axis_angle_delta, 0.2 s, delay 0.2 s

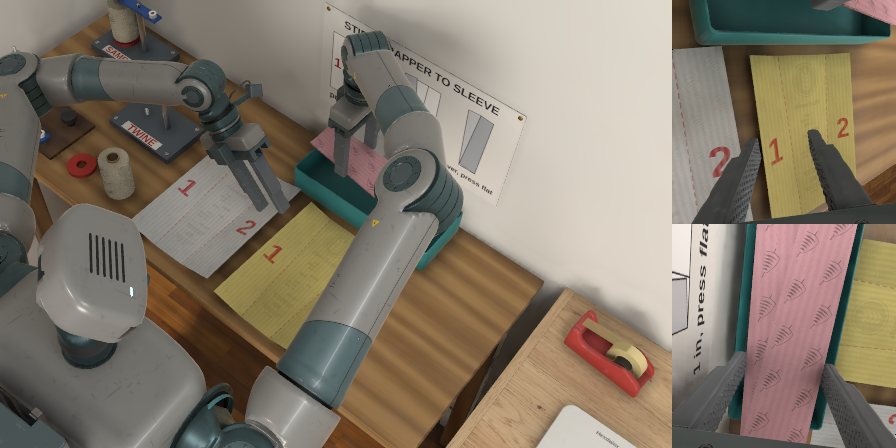R 714 19 114, 0 0 -100, -100 6 -1, 80. L 536 86 93, 0 -57 -82, -1 -82 57, 51. Base. Camera -210 -500 1340, 51 30 -81, 57 -82 5

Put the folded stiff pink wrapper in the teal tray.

right position: 0.0 -0.1 -2.4; rotation: -0.01 0.17 0.99 0.1; gripper: 7.6
left position: 0.0 0.0 0.0
base: 0.0 0.0 0.0
